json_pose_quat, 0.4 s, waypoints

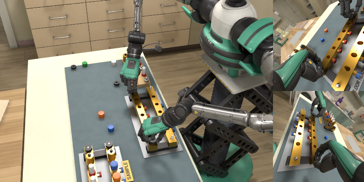R 405 -97 74, -1 -1 -100, 57 82 -1, 20, tips 15 29 124, 24 64 125, 6 64 125, -10 41 57, -21 40 52. L 438 200 73, -1 0 -100, -84 55 0, 19, tips 16 -28 124, 24 -61 125, 6 -64 125, -10 -41 59, -21 -40 53. Base. Camera 746 889 945, -26 -72 -65, -94 34 0
{"right": {"position": [0.405, -0.097, 0.074], "rotation": [0.001, -0.296, -0.955, 0.008], "gripper": 0.020, "thumb": [0.015, 0.029, 0.124], "index": [0.024, 0.064, 0.125], "middle": [0.006, 0.064, 0.125], "ring": [-0.010, 0.041, 0.057], "little": [-0.021, 0.040, 0.052]}, "left": {"position": [0.438, 0.200, 0.073], "rotation": [0.003, 0.477, -0.879, -0.001], "gripper": 0.019, "thumb": [0.016, -0.028, 0.124], "index": [0.024, -0.061, 0.125], "middle": [0.006, -0.064, 0.125], "ring": [-0.010, -0.041, 0.059], "little": [-0.021, -0.040, 0.053]}, "base": [0.000, 0.000, 0.000]}

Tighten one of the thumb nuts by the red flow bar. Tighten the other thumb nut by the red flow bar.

{"right": {"position": [0.405, -0.096, 0.075], "rotation": [-0.002, -0.577, -0.817, 0.005], "gripper": 0.005, "thumb": [0.018, 0.044, 0.120], "index": [0.023, 0.056, 0.123], "middle": [0.006, 0.055, 0.122], "ring": [-0.011, 0.043, 0.056], "little": [-0.021, 0.041, 0.051]}, "left": {"position": [0.438, 0.201, 0.073], "rotation": [0.002, 0.187, -0.982, 0.001], "gripper": 0.004, "thumb": [0.014, -0.042, 0.120], "index": [0.023, -0.053, 0.123], "middle": [0.006, -0.056, 0.122], "ring": [-0.010, -0.041, 0.057], "little": [-0.021, -0.041, 0.051]}}
